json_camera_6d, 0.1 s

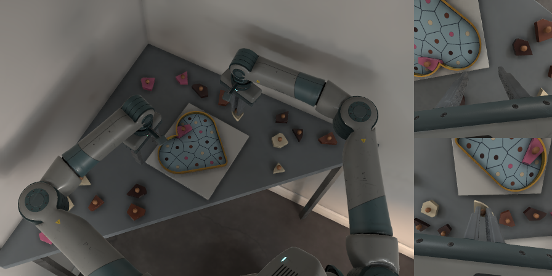R 101 -96 1491, -2 44 90, -75 -60 28, 13. L -192 40 1431, -2 44 90, -56 74 -37, 74. Base. Camera 1374, 2 -44 -90
{"right": {"position": [0.101, -0.096, 1.491], "rotation": [-0.663, 0.666, -0.342, -0.749, -0.602, 0.278], "gripper": 0.013}, "left": {"position": [-0.192, 0.040, 1.431], "rotation": [0.830, 0.509, -0.227, -0.557, 0.742, -0.374], "gripper": 0.074}, "base": [0.000, 0.000, 0.000]}

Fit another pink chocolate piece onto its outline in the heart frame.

{"right": {"position": [0.054, -0.077, 1.481], "rotation": [-0.798, 0.530, -0.285, -0.602, -0.723, 0.339], "gripper": 0.009}, "left": {"position": [-0.252, 0.087, 1.406], "rotation": [0.839, 0.498, -0.222, -0.544, 0.746, -0.384], "gripper": 0.074}, "base": [0.000, 0.000, 0.000]}
